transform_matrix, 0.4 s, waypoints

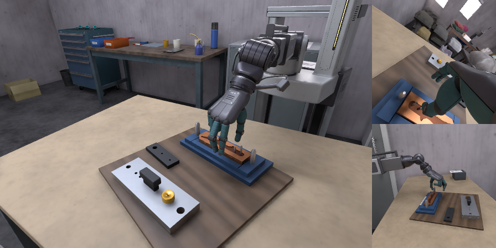R 709 202 98, 1 1 -100, 100 0 1, 63, tips 15 8 123, 24 86 123, 6 86 123, -8 31 78, -18 32 70. Base. Camera 1094 479 407, -58 -66 -48, -74 67 -3
matrix: 0.001 1.000 0.007 0.709 1.000 -0.001 0.009 0.202 0.009 0.007 -1.000 0.098; gripper: 0.063; thumb: 0.015 0.008 0.123; index: 0.024 0.086 0.123; middle: 0.006 0.086 0.123; ring: -0.008 0.031 0.078; little: -0.018 0.032 0.070
base: 0.000 0.000 0.000

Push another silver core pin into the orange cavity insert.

matrix: 0.001 1.000 0.009 0.708 1.000 -0.001 0.009 0.212 0.009 0.009 -1.000 0.103; thumb: 0.015 0.009 0.122; index: 0.024 0.087 0.123; middle: 0.006 0.087 0.123; little: -0.017 0.033 0.070
